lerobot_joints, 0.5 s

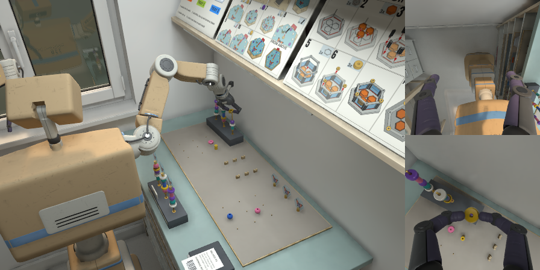R joints 134 26 100 88 45 11 -66, 285 -769 187, 24 -45 -86, -88 -48 0, 23, tips 0 -21 130, 0 18 131. L joints 157 -8 -144 77 -35 75 -88, 397 97 320, 0 0 -100, 0 -100 0, 126, tips 0 75 146, 0 -74 147. Torso joints 474. Base. Camera -953 -87 1001, 77 -32 -56, -42 -91 -5
{"right_j1.pos": 134.1, "right_j2.pos": 25.6, "right_j3.pos": 99.5, "right_j4.pos": 87.9, "right_j5.pos": 44.6, "right_j6.pos": 10.7, "right_j7.pos": -65.9, "right_grip.pos": 18, "right_thumb_x.pos": 0.0, "right_thumb_y.pos": -21.1, "right_thumb_z.pos": 130.1, "right_index_x.pos": 0.0, "right_index_y.pos": 18.0, "right_index_z.pos": 131.1, "left_j1.pos": 157.0, "left_j2.pos": -8.1, "left_j3.pos": -143.5, "left_j4.pos": 77.4, "left_j5.pos": -35.3, "left_j6.pos": 75.4, "left_j7.pos": -88.0, "left_grip.pos": 100, "left_thumb_x.pos": 0.0, "left_thumb_y.pos": 74.6, "left_thumb_z.pos": 146.0, "left_index_x.pos": 0.0, "left_index_y.pos": -74.1, "left_index_z.pos": 146.5, "t1.pos": 474.1, "forward.pos": 0.0, "left.pos": 0.0, "turn_left.pos": 0.0}

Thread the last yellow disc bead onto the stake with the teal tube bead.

{"right_j1.pos": 132.5, "right_j2.pos": 28.0, "right_j3.pos": 102.6, "right_j4.pos": 86.8, "right_j5.pos": 42.0, "right_j6.pos": 8.9, "right_j7.pos": -66.4, "right_grip.pos": 16, "right_thumb_x.pos": 0.0, "right_thumb_y.pos": -19.8, "right_thumb_z.pos": 129.3, "right_index_x.pos": 0.0, "right_index_y.pos": 16.7, "right_index_z.pos": 130.8, "left_j1.pos": 157.0, "left_j2.pos": -8.1, "left_j3.pos": -143.5, "left_j4.pos": 77.4, "left_j5.pos": -35.3, "left_j6.pos": 75.4, "left_j7.pos": -88.0, "left_grip.pos": 100, "left_thumb_x.pos": 0.0, "left_thumb_y.pos": 74.6, "left_thumb_z.pos": 146.0, "left_index_x.pos": 0.0, "left_index_y.pos": -74.1, "left_index_z.pos": 146.5, "t1.pos": 474.2, "forward.pos": 0.0, "left.pos": 0.0, "turn_left.pos": 0.0}
